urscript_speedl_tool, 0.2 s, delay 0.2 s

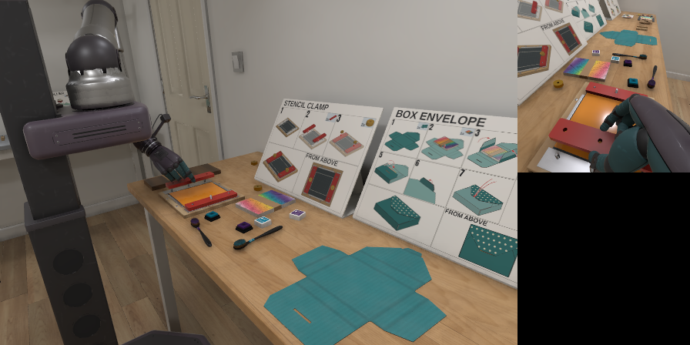R -254 362 1082, 45 84 30, 55 0 -83, 20, tips 15 22 125, 15 69 126, 7 45 65, -10 42 58, -22 41 52. Base. Camera 419, -2 32 95, 100 8 0

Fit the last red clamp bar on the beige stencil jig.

speedl(in_tool([0.000, -0.047, 0.002, -0.01, 0.00, 0.01]), a=5)
rq_move(243)
set_thumb([0.000, 0.000, 0.000])
set_index([0.000, 0.000, 0.000])
set_middle([0.000, 0.000, 0.000])
set_ring([0.000, 0.000, 0.000])
set_little([0.000, 0.000, 0.000])
set_base([0.000, 0.000, 0.00])
